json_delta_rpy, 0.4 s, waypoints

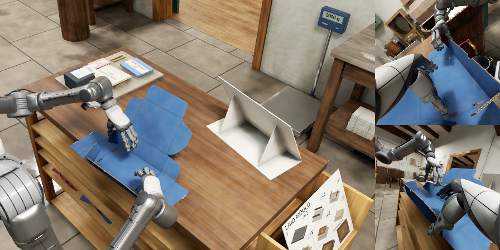R 511 -168 61, 3 67 -74, 64 56 53, 91, tips 10 -2 134, 25 105 135, 6 104 135, -11 105 132. L 595 38 109, -1 1 -100, -10 99 1, 104, tips 9 10 133, 25 -113 135, 7 -112 136, -11 -114 132. Base. Camera -127 -976 1189, 58 52 -63, 69 -72 5

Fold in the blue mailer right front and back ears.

{"right": {"position": {"x": -1.1, "y": 0.4, "z": 1.0}, "rotation": {"roll": 0.1, "pitch": 0.1, "yaw": 0.0}, "thumb": {"thumb_x": 0.2, "thumb_y": 0.4, "thumb_z": 0.0}, "middle": {"middle_x": 0.0, "middle_y": -0.1, "middle_z": 0.0}, "ring": {"ring_x": 0.0, "ring_y": -0.3, "ring_z": 0.0}}, "left": {"position": {"x": -0.7, "y": -3.9, "z": -106.5}, "rotation": {"roll": -0.4, "pitch": -0.3, "yaw": 0.2}, "thumb": {"thumb_x": 0.0, "thumb_y": 0.1, "thumb_z": 0.2}, "index": {"index_x": 0.0, "index_y": -0.1, "index_z": 0.0}, "middle": {"middle_x": 0.0, "middle_y": 0.7, "middle_z": 0.0}, "ring": {"ring_x": 0.1, "ring_y": -0.2, "ring_z": 0.0}}, "base": {"forward": -0.1, "left": 0.0, "turn_left": 0.0}}
